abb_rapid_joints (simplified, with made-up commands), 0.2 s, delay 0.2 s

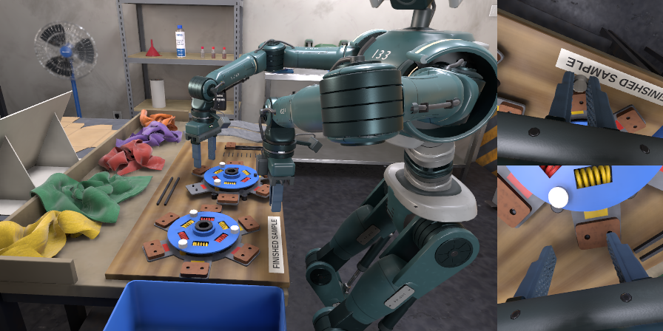R joints 91 17 -104 73 -86 77 -99, 537 -74 61, 1 0 -100, 44 90 0, 60. L joints 101 51 -114 130 85 -73 89, 335 179 69, 1 0 -100, -17 98 -1, 16. Torso joints 378. Base. Camera 366 847 455, 4 -91 -40, -100 -5 2
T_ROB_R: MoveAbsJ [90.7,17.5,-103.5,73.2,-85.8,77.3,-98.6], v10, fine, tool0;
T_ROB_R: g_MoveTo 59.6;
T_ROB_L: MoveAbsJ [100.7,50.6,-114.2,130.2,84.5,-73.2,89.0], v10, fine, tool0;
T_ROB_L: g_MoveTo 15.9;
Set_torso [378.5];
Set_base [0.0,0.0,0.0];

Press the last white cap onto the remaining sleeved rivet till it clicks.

T_ROB_R: MoveAbsJ [92.0,35.6,-104.6,87.4,-87.8,76.7,-115.1], v400, fine, tool0;
T_ROB_R: g_MoveTo 61.3;
T_ROB_L: MoveAbsJ [98.0,27.6,-107.9,116.1,89.8,-73.9,97.4], v500, fine, tool0;
T_ROB_L: g_MoveTo 0.0;
Set_base [0.0,-0.2,0.0];
